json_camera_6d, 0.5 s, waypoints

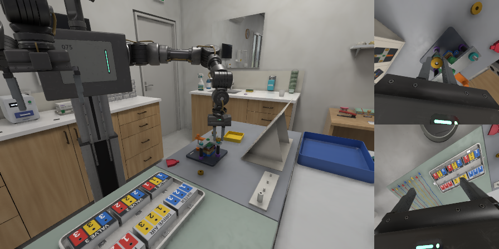R -340 -59 429, 3 94 33, 80 -22 55, 110. L 158 69 848, 3 94 33, -99 -2 12, 27. Camera 465, -3 -94 -33
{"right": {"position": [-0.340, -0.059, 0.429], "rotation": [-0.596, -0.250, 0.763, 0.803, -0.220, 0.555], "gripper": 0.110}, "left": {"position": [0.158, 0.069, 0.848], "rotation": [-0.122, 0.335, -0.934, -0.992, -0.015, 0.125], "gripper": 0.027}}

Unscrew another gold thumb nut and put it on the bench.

{"right": {"position": [-0.340, -0.058, 0.428], "rotation": [-0.596, -0.251, 0.763, 0.802, -0.220, 0.555], "gripper": 0.110}, "left": {"position": [0.159, 0.071, 0.847], "rotation": [0.884, 0.133, -0.447, -0.466, 0.306, -0.830], "gripper": 0.000}}
